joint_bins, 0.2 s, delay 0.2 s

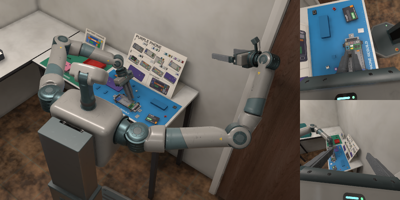R joints 100 67 -47 77 -54 91 -22, 591 -430 594, 44 78 -44, 83 -54 -13, 128. L joints 91 36 -109 102 -75 52 -42, 577 80 53, -8 -41 -91, -98 18 1, 12. Torso joints 735. Base. Camera -727 -650 1537, 64 29 -71, 46 -89 5

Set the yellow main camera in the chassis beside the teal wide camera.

128 128 128 128 128 128 128 255 126 124 126 127 123 125 134 18 128 128 128 128
